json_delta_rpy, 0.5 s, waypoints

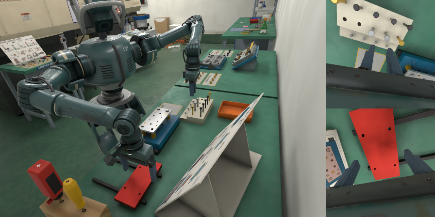R 564 -216 65, -1 1 -100, -92 -38 0, 100. L 403 238 137, 0 -1 -100, 47 -88 1, 27. Base. Camera 963 -400 565, -67 53 -52, 65 75 -9

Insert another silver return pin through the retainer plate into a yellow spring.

{"right": {"position": {"x": 0.1, "y": -0.8, "z": -0.6}, "rotation": {"roll": -0.1, "pitch": -0.3, "yaw": 0.4}}, "left": {"position": {"x": 6.1, "y": 34.4, "z": -24.0}, "rotation": {"roll": 0.4, "pitch": -0.7, "yaw": 0.0}}, "base": {"forward": -0.3, "left": 0.1, "turn_left": 0.0}}
